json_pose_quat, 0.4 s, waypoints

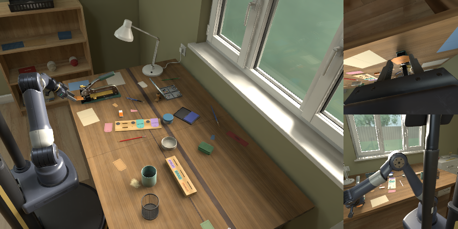R 374 423 811, 61 -14 -78, 20 98 -2, 47. Base. Camera -12 -1048 1929, 49 57 -66, 79 -61 5
{"arm": {"position": [0.374, 0.423, 0.811], "rotation": [0.330, 0.091, 0.938, -0.043], "gripper": 0.047}, "base": [0.000, 0.000, 0.000]}

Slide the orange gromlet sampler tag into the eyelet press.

{"arm": {"position": [0.378, 0.422, 0.810], "rotation": [0.333, 0.092, 0.937, -0.043], "gripper": 0.037}}
